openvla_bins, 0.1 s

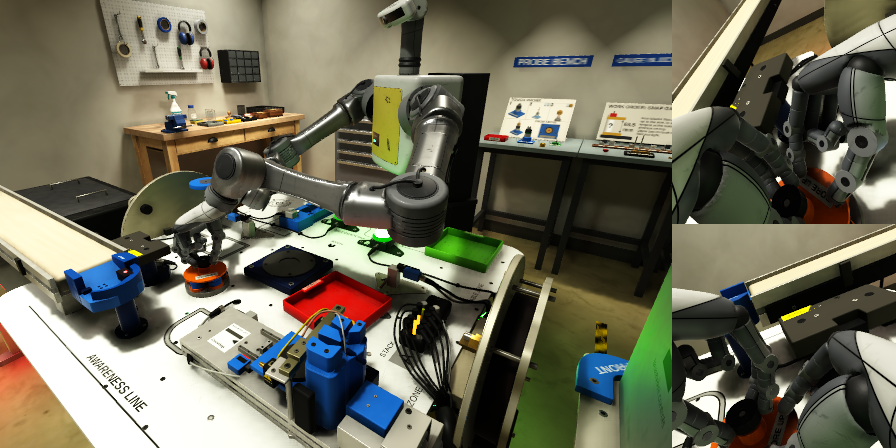R -307 77 808, 33 85 -42, -91 18 -37, 16, tips 15 28 134, 17 74 135, 7 47 80, -11 43 71. L -293 76 772, 1 92 39, 100 -1 -1, 23, tips 15 -30 134, 26 -70 135, 6 -70 135, -11 -45 62. Base. Camera 450, 0 -92 -40

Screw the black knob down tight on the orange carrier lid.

128 128 128 128 128 128 55 128 128 128 128 128 128 128 128 128 128 128 128 127 128 128 128 158 141 20 128 128 128 128 128 128 128 128 128 128 128 128 128 128 128
